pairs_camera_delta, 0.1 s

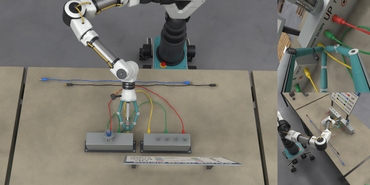R -54 176 1737, -3 97 25, 0 -25 97, 3, tips 0 -6 198, 6 5 200, -7 6 200. Base. Camera 1703, 2 -43 -90

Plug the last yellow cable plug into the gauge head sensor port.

position x=+0 y=-1 z=+1 rotation rx=+0.3 ry=+0.0 rz=+0.1 grip=-3 thumb thumb_x=+0 thumb_y=-4 thumb_z=+0 index index_x=+1 index_y=-1 index_z=-2 middle middle_x=+0 middle_y=-1 middle_z=-2 | base forward=+0 left=+0 turn_left=+0.0
